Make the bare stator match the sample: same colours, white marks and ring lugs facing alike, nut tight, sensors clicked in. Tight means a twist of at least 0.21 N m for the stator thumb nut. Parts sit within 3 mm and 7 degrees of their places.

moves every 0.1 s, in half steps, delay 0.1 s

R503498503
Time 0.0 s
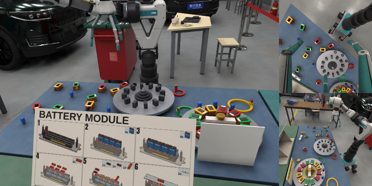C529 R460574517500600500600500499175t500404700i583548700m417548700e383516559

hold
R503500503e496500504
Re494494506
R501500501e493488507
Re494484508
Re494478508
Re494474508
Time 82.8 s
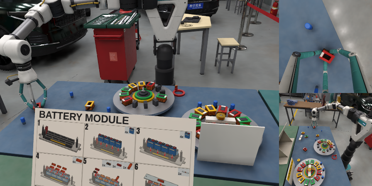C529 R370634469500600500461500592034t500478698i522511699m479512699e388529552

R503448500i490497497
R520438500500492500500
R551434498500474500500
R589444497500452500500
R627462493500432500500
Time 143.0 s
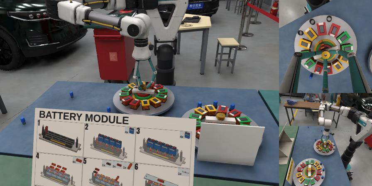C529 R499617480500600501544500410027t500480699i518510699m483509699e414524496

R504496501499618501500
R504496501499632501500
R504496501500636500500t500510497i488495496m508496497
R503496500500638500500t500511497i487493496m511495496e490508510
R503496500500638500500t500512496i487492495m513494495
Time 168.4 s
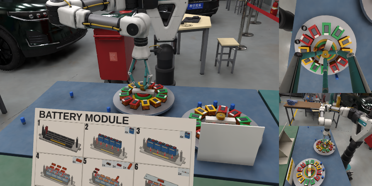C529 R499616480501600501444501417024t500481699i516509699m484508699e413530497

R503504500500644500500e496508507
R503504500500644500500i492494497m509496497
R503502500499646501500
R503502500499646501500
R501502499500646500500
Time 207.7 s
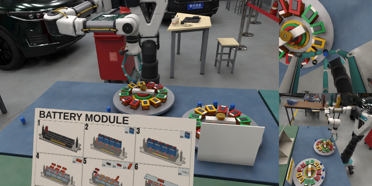C529 R486620511500600500469500595029t500479700i518510700m482511699e398544517

R399480442500550500500
R378496432500560500500e410472594
R368504425500566500500
R367506424500568500500
R367506424499568501500
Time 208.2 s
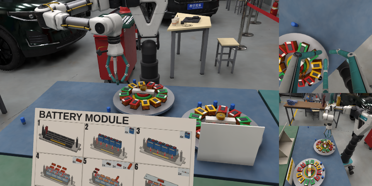C529 R464619499500600500505500600030t500479700i519510700m481511699e384540531

R367508424499568501500
R367506424499568501500
R367506424499568501500
R367506424499566501500
R365508425500566503500
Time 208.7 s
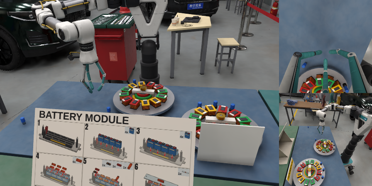C529 R433621481500600500557499582030t500479700i519510700m481511699e374537547

R366508426500566503500e490492518
R368506425499568501500e496492507
R367506424499568501500
R367506424499568501500
R367506424499566501500
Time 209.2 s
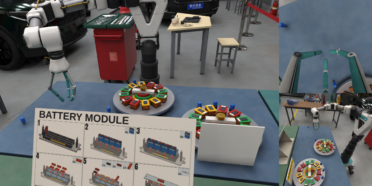C529 R404623465501600501589499546030t500479700i519510700m481511699e374536547

R368506425497566503500
R368506425497568503500
R374506428499566504500
R382504434500560503500
R402504445500550503500
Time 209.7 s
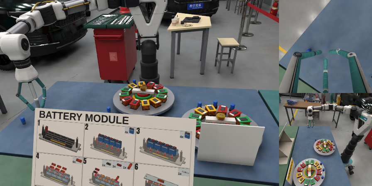C529 R376625449501600501600499499030t500479700i519510700m481511699e380539537

R428502461497538503500
R456500475497524503500
R480496488
hold
hold
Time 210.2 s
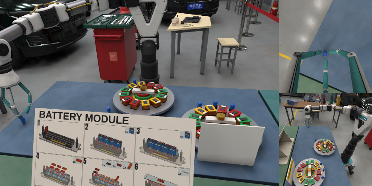C529 R365626443500600501598500481030t500479700i519510700m481511699e385540530

hold
hold
R503510500499504501500
R504524499499508501500
R504534499
R503534500t500503500i497499500m502499500
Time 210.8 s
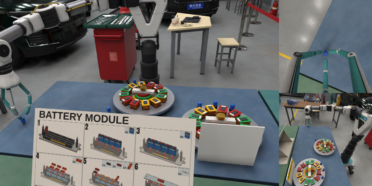C529 R365628443500600500598500479030t500479700i519510700m481511699e385541529

R501522501t500505500i495498500m504497500
Rt500505500
Rt500505500i496497500m504498500
Rt500505500i496497500m504498500
Rt500505500i496497500m504498500
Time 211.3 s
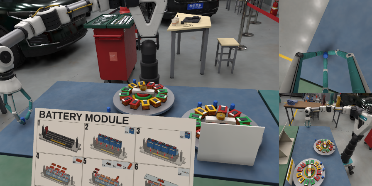C529 R365632442500600500598500478017t500486699i513507700m486508699e386543529

Rt500505500i495498500m504498500
Rt500504498i494497498m505497498
Rt500511495i485491493m515491493
Rt500518492i476486488m524486489
Rt500520492i474485487m526485488
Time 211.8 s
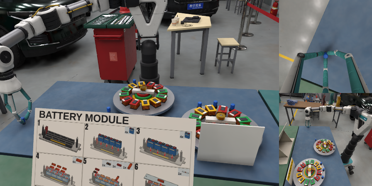C529 R365632442500600500598500478012t500489699i511506699m488507699e386542529

hold
hold
Rt500518493
R504496504
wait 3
R503484506
R503472506
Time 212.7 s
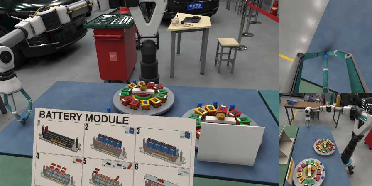C529 R365632443500600500598500478011t500490698i510506699m489507699e386542529

R503454503
R508442506500498500500
R531438517500492500500
R559440532500482500500
R596456552500470500500
